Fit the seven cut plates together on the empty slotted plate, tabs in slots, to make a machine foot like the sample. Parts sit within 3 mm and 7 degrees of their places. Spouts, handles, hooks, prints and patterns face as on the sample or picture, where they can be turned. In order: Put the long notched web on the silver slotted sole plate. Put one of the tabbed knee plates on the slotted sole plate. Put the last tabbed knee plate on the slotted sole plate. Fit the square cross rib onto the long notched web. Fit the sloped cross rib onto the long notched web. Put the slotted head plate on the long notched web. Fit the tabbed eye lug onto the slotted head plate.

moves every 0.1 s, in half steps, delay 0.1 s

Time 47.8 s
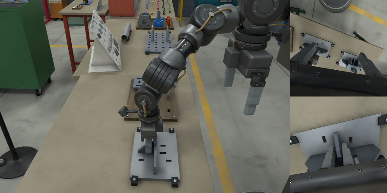C533 R503655404500600500505500600026e546560442 L554582371500600500508500400110e586480325

hold
hold
R500486500
R500468500
R501440504500498500500
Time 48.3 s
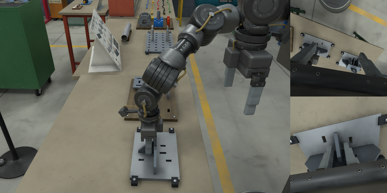C533 R503654404500600500505500600028e546559442 L554582371500600500508500400110e586480325

R504420511500492500500
R507404530500484500500
R515402553500476500500
R518416582500468498500
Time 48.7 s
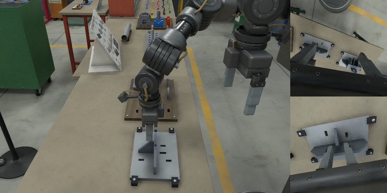C533 R503639407500600500499500600028e543546449 L554582371500600500508500400110e586480325

R524438604498460498500
R527466617498454498500
R530482622500450498500
R531498624500450498500
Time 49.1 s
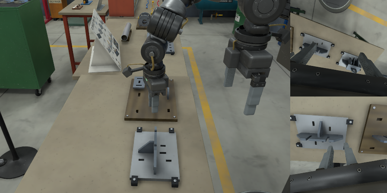C533 R508625426500600500473500596028e541531473 L554582371500600500508500400110e586480325

R529506624500450500500e518474613
R530512622500450500500
R530510622500450498500e526500612
R530512622500450498500e530512613
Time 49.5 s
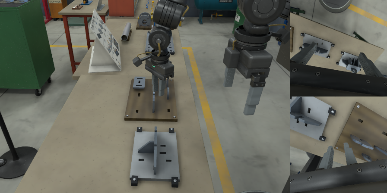C533 R513626452499600500440500580028e544526497 L554582371500600500508500400110e586480325

R528514621500450500500e536522613
R528514621500450500500e543520608
R530514620500450500500e550528606
R530514620502450500500e556524599
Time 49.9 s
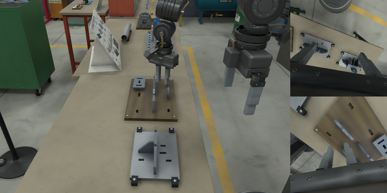C533 R519629477500600499416500554028e551530521 L553582371500600500508500400110e586480325

R528518619500452500500e559528591
R527524615500458498500e559534583
R527532609500464498500
R520538591502470500500
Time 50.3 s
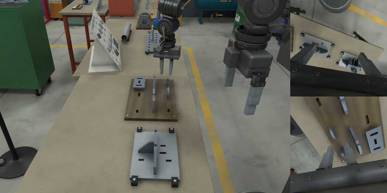C533 R525632502500600499403500523028e563536541 L554582371500600500508500400110e586480325

R514540565502478500500e536536541
R509536535502488500500
R505530515
R499514504500498500500
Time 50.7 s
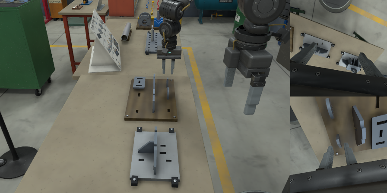C533 R529641516500600500400500506028e571543549 L554582371500600500508500400110e586480325

hold
R500500498
hold
hold
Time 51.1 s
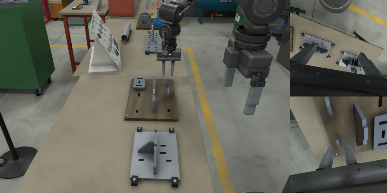C533 R529643517500600500400500506028e571544549 L554582371500600500508500400110e586480325

R500514500
R500532500
R502544500
R502546500
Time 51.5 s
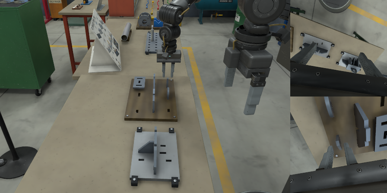C533 R529646517500600500400500506028e570546549 L554582371500600500508500400110e586480325

R500538500e496530499
R500526498e500530502
R500512498
hold
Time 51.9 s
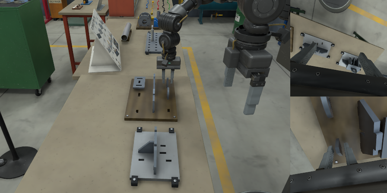C533 R529654517501600500400501506028e569551548 L553582371500600500508500400110e586480325

hold
R500500500500500500472
hold
hold
hold
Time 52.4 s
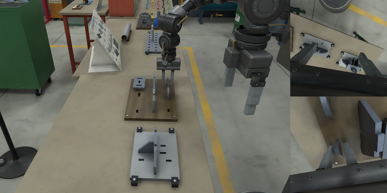C533 R529654517500600500400500506021e569552548 L554582371500600500508500400110e586480325

hold
hold
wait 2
R500484500
R500466498
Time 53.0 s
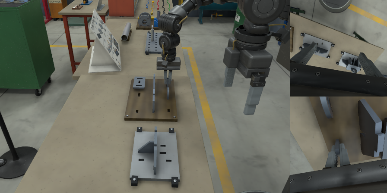C533 R529654517500600500400500506008e569552548 L554582371500600500508500400110e586480325

R499442485500506500500
R497426469500514500500
R494424435500526500500
R493436406500538500500
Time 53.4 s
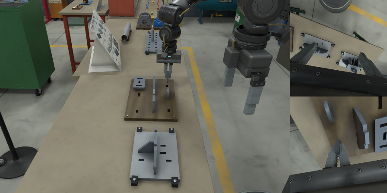C533 R528642512500600500401500513008e570547549 L554582372500600500508500400110e586480325

R491458385500550500500e443476436
R488476374500558500500
R488492370500562500500e431486408
R490500371500564500500e433490399
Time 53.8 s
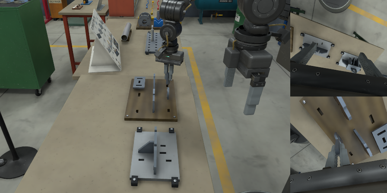C533 R526634489500600500412500547008e559542537 L553582371500600500508500400110e586480325

R490506373500566500500e439500398
R490508373498566500500e447514398
R488508370498566500500e453510391
R488508370500566500500e459500382
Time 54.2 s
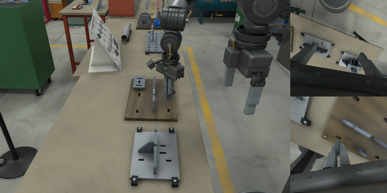C533 R524636462500600500443500582008e547542516 L554582371500600500508500400110e586480325

R488508370500564502500e467504376
R490508371500562502500e476514382
R490512373500556500500e482522379
R488514374500546500500e492510371 Le500502498
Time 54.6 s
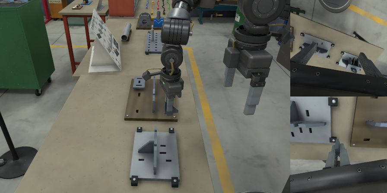C533 R522638435500600500484500599008e540544491 L554582371500600500508500400110e586480325

R483520375500532502500e501512369
R481528387500520502500e512524376
R476532406
R476538433
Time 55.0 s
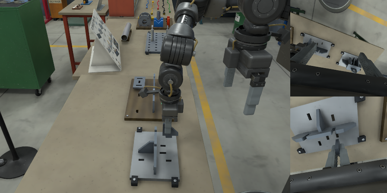C533 R519643410500600500505500600008e540548464 L553582371500600500508500400110e586480325

R479536467
R483526492500500502500
R491516504
R498504502
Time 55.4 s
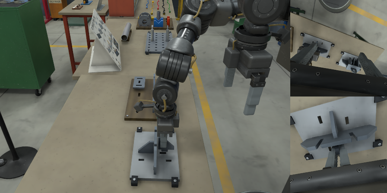C533 R515650403500600500506500600008e542554452 L553582371500600500508500400110e586481325

hold
hold
hold
R498502502
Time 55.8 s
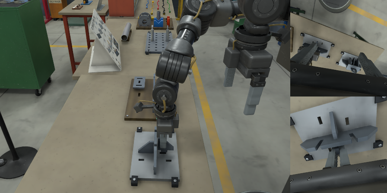C533 R515650403499600500506500600008e542555452 L554582371500600500508500400110e586481325

R495508503
R496512501
R498512500
R500512500
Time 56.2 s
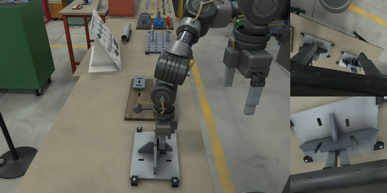C533 R514652404500600500506500600008e542556451 L553582371500600500508500400110e586481325

R500512500
R500510500
R500506500
R500504500
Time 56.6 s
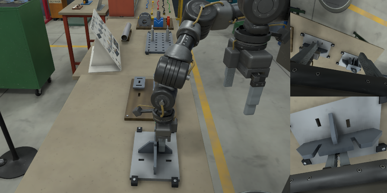C533 R514655404499600500506500600008e543558451 L553582371500600500508500400110e586481325

hold
hold
R502502500500500500520
hold
hold
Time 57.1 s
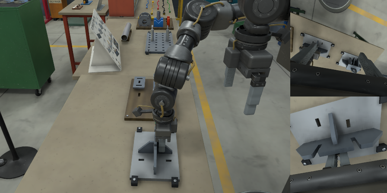C533 R514655404500600500506500600008e543558450 L554582371500600500508500400110e586481325

hold
hold
hold
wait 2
R500488500
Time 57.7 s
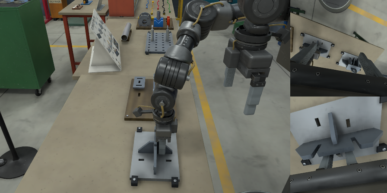C533 R514655404500600500506500600028e543558451 L554582371500600500508500400110e586481325

R500474500
R500452502
R499432506500502500500
R498412516500508500500
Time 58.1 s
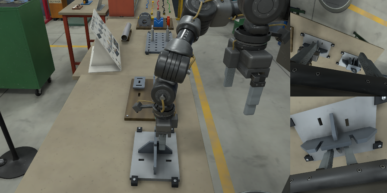C533 R514648404499600500506500600028e542555452 L553582371500600500508500400110e586481325

R499406533500518500500e492432543
R498414555500536500500e493428560
R495430577500554498500e493440574
R494456597500568498500e496454589
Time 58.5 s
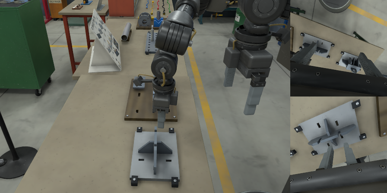C533 R513630412499600500524500597028e541541461 L554582371500600500508500400110e586480325

R494476607500574498497e498472600
R495496612500576498500
R493508611500576500500e504504601
R493518613500578500500e509502596
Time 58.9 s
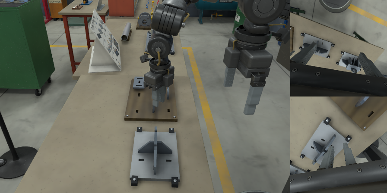C533 R512626434500600500570500572025e540535481 L554582371500600500508500400110e586480325

R493520611500578500500e513510595
R495522605500576500500e515520587
R494524597500574500500e517524580
R496524581500562498500
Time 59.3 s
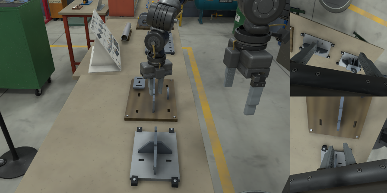C533 R510630456500600500597500524025e542538501 L554582371500600500508500400110e586480325

R496524561500546498500
R498522536500528500500
R498520516
R499512504
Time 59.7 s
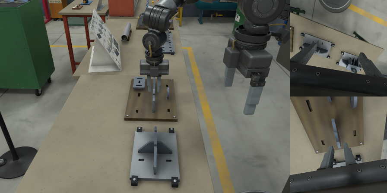C533 R510635468500600500600500495025e545542511 L554582371500600500508500400110e586480325

R500504502502500500500
hold
R502498500500500500500
hold
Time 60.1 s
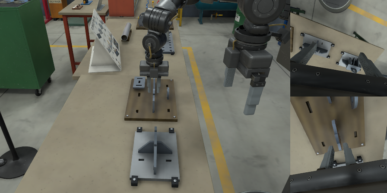C533 R509636468500600500600500494025e545543511 L554582371500600500508500400110e586480325

R500508498
R500524498
R500540500
R500548500
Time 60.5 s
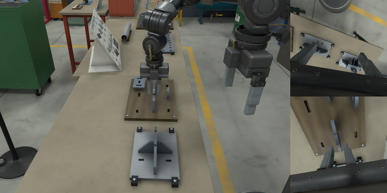C533 R510639468500600500600500495025e544545511 L554582371500600500508500400110e586480325

R500544500
R500534500
R500520500
hold
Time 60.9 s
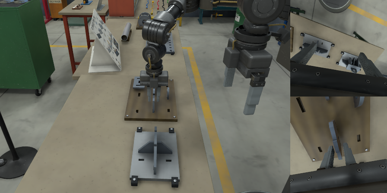C533 R510648468500600500600500495025e544551510 L553582371500600500508500400110e586480325

hold
R500498500500500500475
hold
R500500500
hold
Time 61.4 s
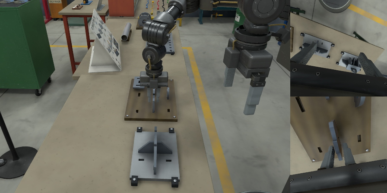C533 R509648468500600500600500495015e544551510 L554582371500600500508500400110e586480325

hold
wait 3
R502490500
R502476500
R499452496500492500500
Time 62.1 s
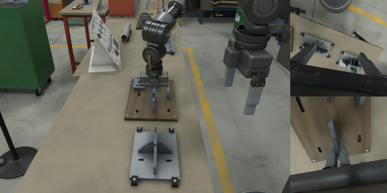C533 R510648468500600500600500495008e544551510 L553582371500600500508500400110e586480325

R501434488500482500500e501450496
R503422470500464500500
R505422450502448500500
R507432424502432500500
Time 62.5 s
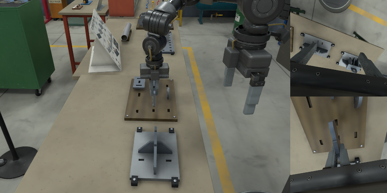C533 R510636466500600499600500508008e544542510 L553582371500600500508500400110e586480325

R507450407500426500500
R507468397500424500500
R506480393500424500500e489474405
R508490391500424500500e492480400
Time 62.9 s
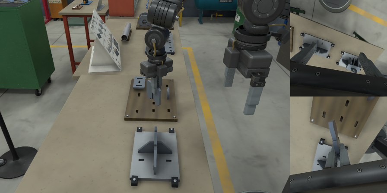C533 R511626448500600500583500556008e542534496 L553582371500600500508500400110e586480325

R507494395500424502500e496486401
R508498399500424502500e501488404
R509502408500426502500
R507508424500438500500
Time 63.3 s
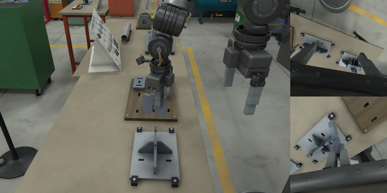C533 R512625426500600500541500591008e541531475 L553582371500600500508500400110e586480325

R503510441500454500500
R502514466500474502500
R502514484500488502500
R501508496
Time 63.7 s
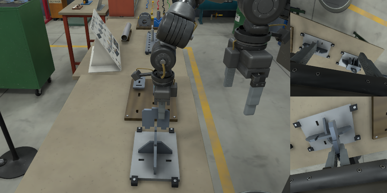C533 R513628413500600500508500600008e542532462 L553582371500600500508500400110e586480325

hold
hold
hold
hold
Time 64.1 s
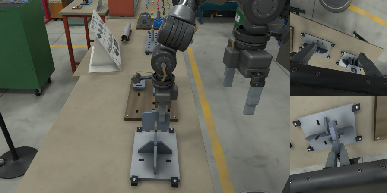C533 R514629412500600500506500600008e542533461 L553582371500600500508500400110e586480325

R502500502
R500506502
R500512500
R500516500
